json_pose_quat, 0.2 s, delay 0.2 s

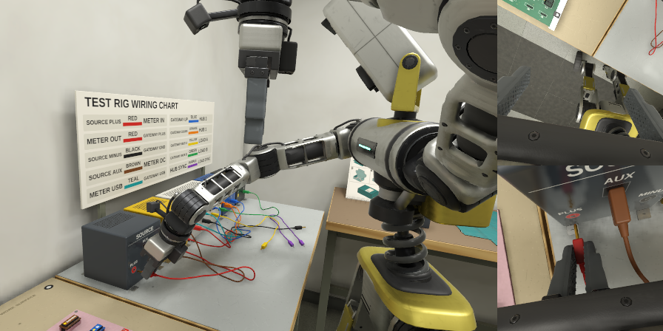R 581 30 55, 48 -14 -87, -27 -96 0, 11. L 344 242 423, 0 0 -100, 0 -100 0, 110. Base. Camera 329 635 453, 5 -98 -20, -100 -7 6
{"right": {"position": [0.581, 0.030, 0.055], "rotation": [0.036, 0.957, -0.132, 0.256], "gripper": 0.011}, "left": {"position": [0.344, 0.242, 0.423], "rotation": [0.000, -1.000, 0.000, 0.000], "gripper": 0.110}, "base": [0.000, 0.000, 0.000]}

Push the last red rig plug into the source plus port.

{"right": {"position": [0.582, 0.029, 0.054], "rotation": [0.039, 0.952, -0.131, 0.274], "gripper": 0.000}}
